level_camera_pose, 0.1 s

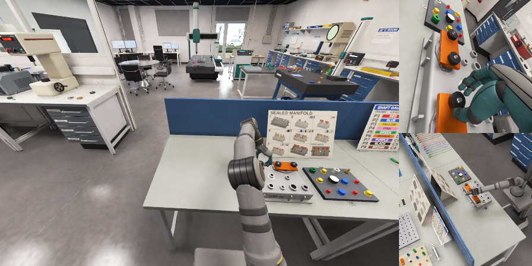R 324 530 473, 0 100 -1, 77 0 -64, 28, tips 8 18 104, 20 60 106, 6 59 105. Base. Camera 639, 0 59 81, 100 0 0
R581632368500600499577500436028t500500500i500500500m500500500 B500500500

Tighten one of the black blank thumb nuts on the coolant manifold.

R591626368500600499587500451046t505491501i500508500m500509500
